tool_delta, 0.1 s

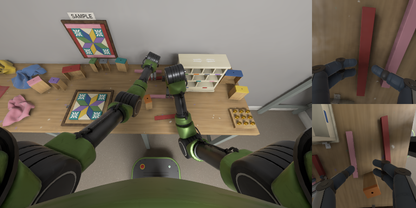R 78 600 433, -1 100 0, 0 0 -100, 41, tips 0 -30 146, 12 28 146, -12 28 146. L -23 718 667, 0 100 0, -6 0 100, 30, tips 0 24 130, 12 -23 130, -12 -23 130. Base. Head 0 60. Camera 747, 0 87 50, 100 0 0

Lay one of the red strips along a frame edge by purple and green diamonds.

R500500500t500500500i500500500m500500500 L500499513500500500499t500500499i500500499m500501499 B500500500 E501500
